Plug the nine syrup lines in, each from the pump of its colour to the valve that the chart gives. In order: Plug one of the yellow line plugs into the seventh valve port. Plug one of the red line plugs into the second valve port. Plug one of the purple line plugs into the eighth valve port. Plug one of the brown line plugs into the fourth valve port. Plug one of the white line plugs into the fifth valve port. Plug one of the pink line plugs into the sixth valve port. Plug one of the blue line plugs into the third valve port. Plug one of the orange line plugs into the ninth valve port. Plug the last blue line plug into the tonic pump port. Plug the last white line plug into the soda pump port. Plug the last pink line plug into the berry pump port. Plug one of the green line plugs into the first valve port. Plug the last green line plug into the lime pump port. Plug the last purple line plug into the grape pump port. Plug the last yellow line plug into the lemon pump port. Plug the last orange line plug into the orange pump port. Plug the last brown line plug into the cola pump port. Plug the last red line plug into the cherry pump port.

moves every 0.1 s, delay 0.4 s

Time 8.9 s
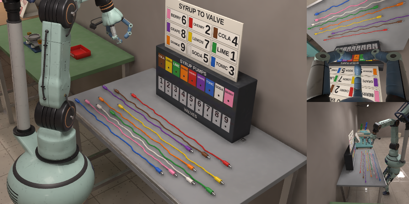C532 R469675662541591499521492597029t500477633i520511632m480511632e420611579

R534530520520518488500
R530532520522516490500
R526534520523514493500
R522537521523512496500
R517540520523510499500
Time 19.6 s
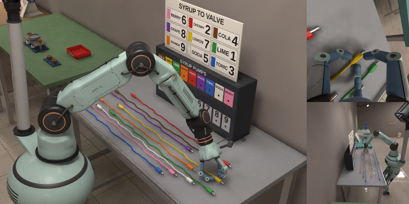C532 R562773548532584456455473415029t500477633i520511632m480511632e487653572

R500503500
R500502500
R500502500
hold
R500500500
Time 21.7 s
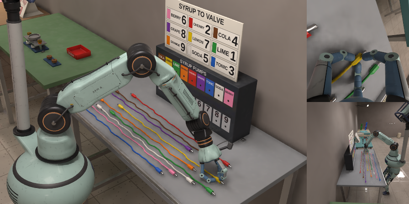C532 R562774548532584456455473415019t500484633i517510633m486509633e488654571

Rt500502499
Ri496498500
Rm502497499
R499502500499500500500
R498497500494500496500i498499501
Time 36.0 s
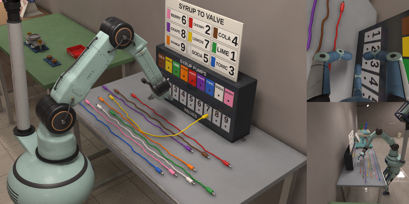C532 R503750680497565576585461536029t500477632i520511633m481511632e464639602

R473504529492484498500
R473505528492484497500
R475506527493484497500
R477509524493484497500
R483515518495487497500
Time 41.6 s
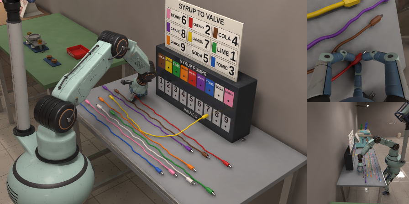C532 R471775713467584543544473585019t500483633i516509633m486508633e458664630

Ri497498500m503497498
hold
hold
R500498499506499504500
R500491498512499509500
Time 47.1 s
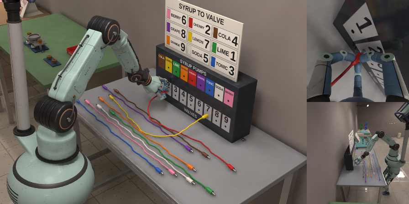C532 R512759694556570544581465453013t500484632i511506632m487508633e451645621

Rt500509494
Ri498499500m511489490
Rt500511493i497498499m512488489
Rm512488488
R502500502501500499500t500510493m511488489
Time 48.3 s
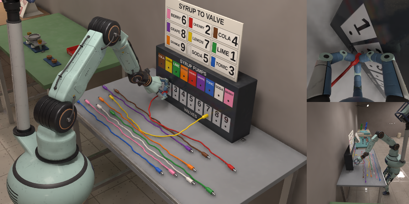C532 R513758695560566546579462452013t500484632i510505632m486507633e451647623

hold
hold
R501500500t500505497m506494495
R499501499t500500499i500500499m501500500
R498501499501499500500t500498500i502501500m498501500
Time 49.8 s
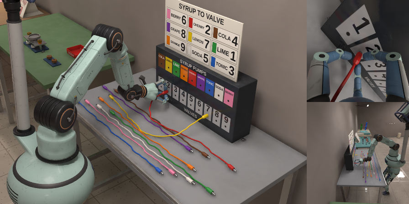C532 R513759695575530559565453441030t500477633i519511633m480511632e453659630

hold
R500500500
hold
hold
Rt500502500i499500500m501500500
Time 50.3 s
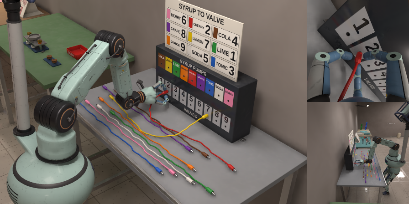C532 R513759696577520561562452438030t500477633i520511633m480511632e454664633

Rt500505500i496498500m504498500
Rt500505500
Rt500504500i496498500m504498500
R501500499t500504500i496498500m504498500
Rt500504500i496498500m504498500
R500500500t500504500i496497500m504498500
Rt500499500i496497500m504498500
Rt500498499i500500499m504498500
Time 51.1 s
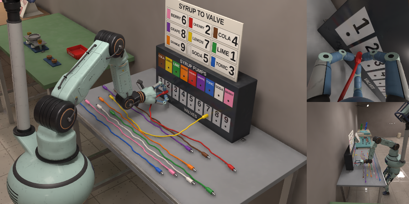C532 R513759695577520561562452438020t500483633i516509633m484509632e454664633

Rt500502498i498499498m501500499
Rt500507496i493496495m506497495
Rt500510495i489494492m510495492
Ri489493492
Rt500507496m509495494
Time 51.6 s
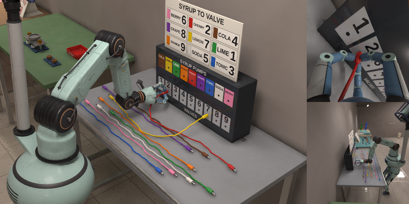C532 R513759695577520561562452438014t500483633i513508633m488506633e454664633

hold
Rt500508495i487492491m510494493
Rt500509494i486491489m511493491
Rt500510493i484491488m512493490
hold
R501500500t500510494
R502500501m512493491
R503501502
R504501503
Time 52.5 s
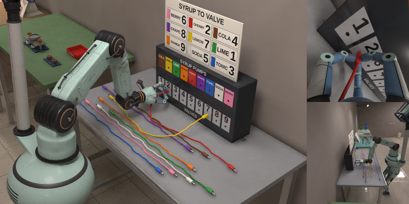C532 R513759695577520561562452438012t500486632i513508633m490506632e454664633

R505501504
R506501504
R506501504
R507501505
R508501506
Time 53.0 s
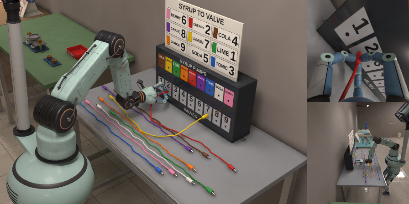C532 R513759696577520561562452438011t500487632i513508632m489506631e455664633

R508501506
R507501505i485491490m512495492
R506501504
hold
hold
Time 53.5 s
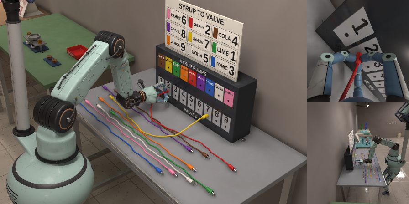C532 R514759697577519561562452438011t500487632i513508632m489506631e455665633

R503501502t500507496i489494493m509496495
R500501500t500502499i496498499m503499499
R500501499t500499500i501500500m499500500
Rt500496500i502501500m497501500
R500496499t500495500i504503499m494503499
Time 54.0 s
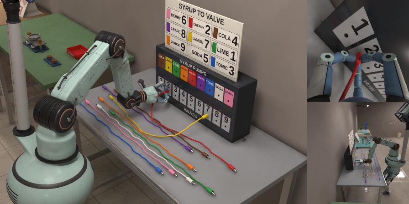C532 R514759697577519561562451438011t500487632i513508632m490507631e455665633

R497490498t500492500i507504499m492504500
R493484495t500493501i505503500
R490480492t500496500i503501501m496502501
R485477488t500499500
R483477483500502500500t500501500
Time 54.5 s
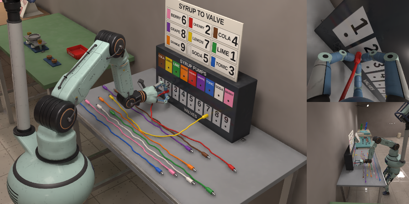C532 R514757696577520561562452438023t500480632i517511632m484509631e454663632

R492482476498507502500
R504489471496513506500
R510494468495516508500
R511497468496516508500
R511498468496516508500
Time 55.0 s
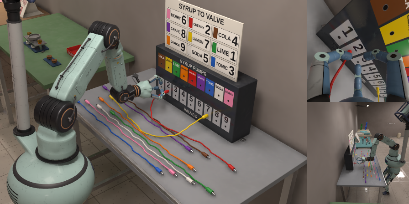C532 R507746688579521558560452436030t500477633i520512633m481511632e449650627

R511499467496516509500
R512499467497516509500
R512500468498516509500
R512500468498516509500
R512499468499516509500
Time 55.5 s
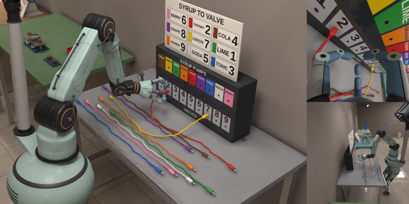C532 R513745669587538531546454424030t500477633i520512633m481511632e446640620

R511500468499516509500
R512499467500516510500
R512499468500516510500
R513499467501516509500
R512500468501515509500
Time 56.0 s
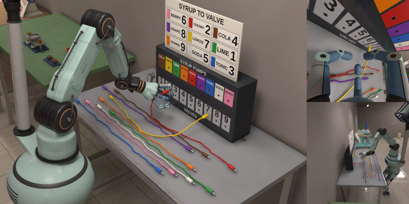C532 R520745650585553504530458414030t500477633i520512633m481511632e447635613

R513499467502516509500
R513499467502516509500
R513500467502516509500
R513499467503515508500
R513499467504515508500
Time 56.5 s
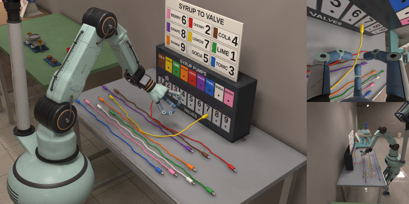C532 R526745632572567482510464407030t500477633i520512633m481511632e450631605

R513500467505516508500
R513502467505516508500
R512506469505515507500
R511510472505515507500
R510517475506516507500
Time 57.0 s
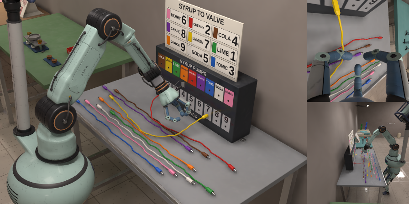C532 R533745613553579468487470405030t500477633i520512633m481511632e456630597

R508523481506515506500
R506526487504511504500
R503526492502506502500
R501521497
R500515499
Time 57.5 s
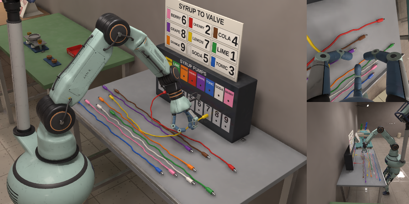C532 R537753598532588465464477410030t500477633i520512633m481511632e465635592

R500511499
R500509499
R500505500
hold
hold
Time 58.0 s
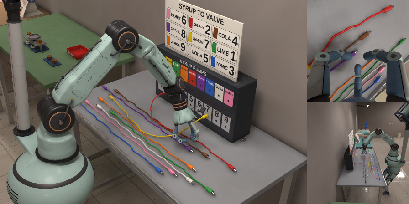C532 R538764596528589465459478411030t500477633i520512633m481511632e471641593

hold
R501509497
R501517495500501500500
R501518496
R500514498
R497511498
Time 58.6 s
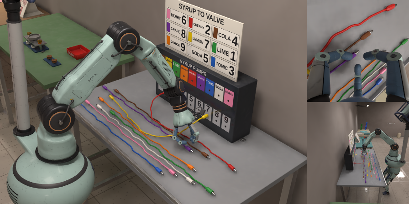C532 R538765596529589465460478411030t500477633i520512633m481511632e472642594

R495507496
R493503494
R490501493
R489501492
R489500492
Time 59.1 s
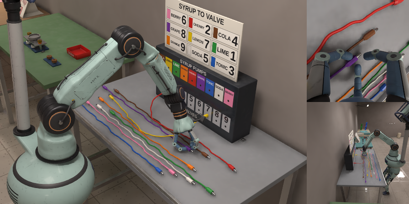C532 R538773594528589464459478412030t500477633i520512633m481511632e475646594

R490499492
R492497493
R497493497
R501490501
R502493502
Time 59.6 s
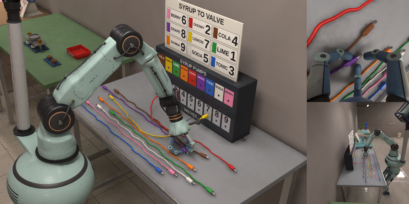C532 R532774590528589465459478412030t500477633i520512633m481511632e473643593

hold
hold
hold
R499479501499503499500
R498460504497506498500
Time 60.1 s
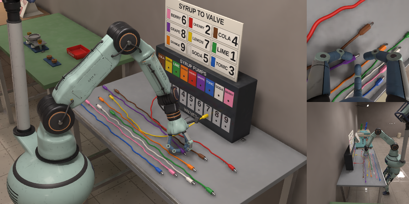C532 R531770589528589465459478412030t500477633i520512633m481511632e472641592

R492461514496508498500
R488474524496509498500
R489494524496508498500
R492511519497506499500
R496518511498504499500
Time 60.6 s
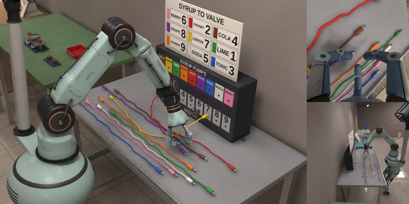C532 R530758592528587460452476416030t500477633i520512633m481511632e465635592

R499515504
R499511500
R499508500500500500500
R500505500
hold
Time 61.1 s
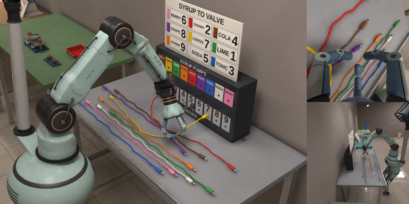C532 R526761600526584453443474422030t500477633i520512633m481511632e466639599

hold
R500500500
R501501499501500501500
R504507492505502503500
R507512484510503505500
R509515481513503506500
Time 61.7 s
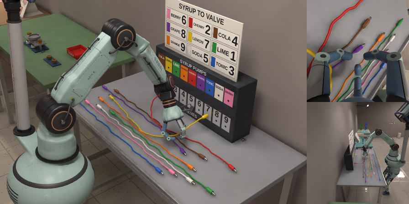C532 R526763600526584453443474422030t500477633i520512633m481511632e467641600

R509515483512502505500
R506514489508501503500
R503513495
R501508499501500501500
R500503500
